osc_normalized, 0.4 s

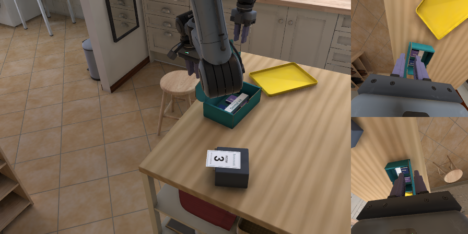R -46 -52 248, 3 14 -99, -97 23 0, 26. L 29 263 247, -3 -13 -99, 97 -24 0, 26. Base. Camera 379 -992 904, -37 67 -64, 90 44 -7

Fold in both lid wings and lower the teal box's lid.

[0.002, 0.013, -0.157, 0.000, 0.002, -0.015, 0.44, 0.003, -0.014, -0.158, 0.000, 0.000, 0.000, 0.45, 0.002, -0.001, 0.000]
